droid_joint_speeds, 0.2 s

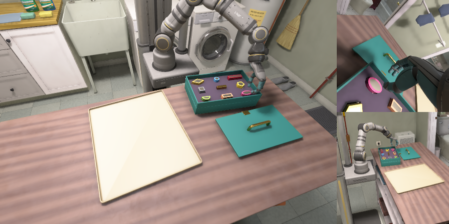R joints -63 27 -24 91 -28 46 63, 473 292 976, -1 -11 -99, 100 -8 0, 26, tips 13 20 104, 20 58 105, 5 60 105. Torso joints 525. Base. Camera 903 -253 1478, -61 21 -76, 30 95 2

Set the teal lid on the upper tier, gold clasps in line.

[0.69, 0.43, 0.23, -0.60, 0.41, -0.25, -0.67, 0.66, 0.000, -0.013, -0.001, 0.000, 0.013, -0.001, 0.000, 0.000, 0.000, 0.000, 0.000, 0.000, 0.00]
